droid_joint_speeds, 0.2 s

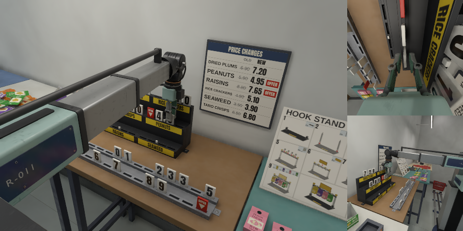R joints 85 91 186 186 0 -91 -84, 125 -829 147, 0 0 -100, -1 -100 0, 20. Torso joints 689. Base. Camera -296 -53 612, 41 -78 -46, -87 -49 5

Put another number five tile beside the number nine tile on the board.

[0.00, 0.00, 0.000, 0.001, 0.00, -0.01, 0.00, 0.79, 0.000, 0.000, 0.000, 0.00]
